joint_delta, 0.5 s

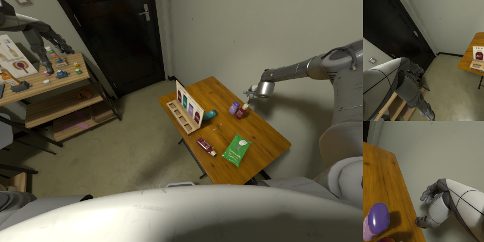R joints 79 59 -126 63 -129 20 -88, 706 -537 119, 6 -12 -99, 92 -37 11, 46, tips 13 19 134, 25 81 135, 6 82 135, -11 83 131. L joints 40 74 -6 128 72 -99 48, 565 386 529, 0 0 -100, -100 0 0, 104, tips 9 10 133, 25 -112 135, 6 -113 135, -11 -113 131. Torso joints 820. Base. Camera 126 -4 766, 54 -4 -84, -7 -100 0

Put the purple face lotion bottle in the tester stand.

R558518548602602718587499t500500500i500500501m500499500r500500500 L495499500502496503500500 T504 B500500500
